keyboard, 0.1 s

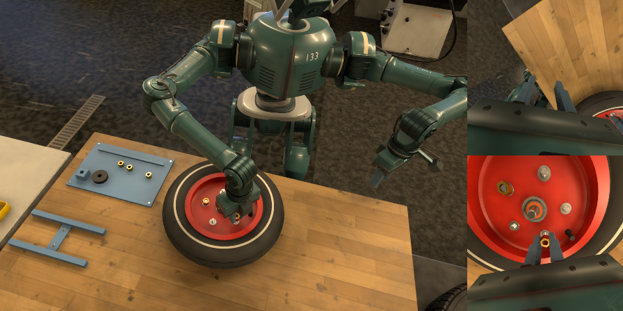R 45 802 459, 0 100 1, 84 -1 55, 16. L 440 699 529, -1 100 0, -83 -1 -56, 39. Base. Camera 894, 4 76 65, 100 -5 0

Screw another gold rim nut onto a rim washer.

R> f4 x16
